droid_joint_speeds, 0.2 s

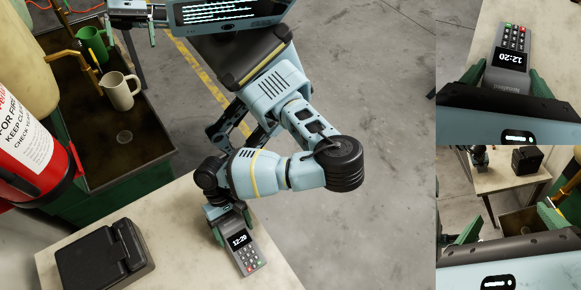R joints 112 39 -27 126 -79 86 3, 395 -95 280, 30 79 -54, 95 -20 24, 110. L joints 9 119 13 128 -103 95 138, 390 504 32, 0 66 -75, 100 -1 0, 86. Torso joints 353. Camera 521 635 838, -25 -44 -86, -86 51 -1

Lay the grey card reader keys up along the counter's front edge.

[0.00, 0.00, 0.00, 0.00, 0.00, 0.00, 0.00, 0.00, -0.03, 0.01, 0.00, 0.00, -0.01, -0.01, 0.01, 0.37, 0.000]
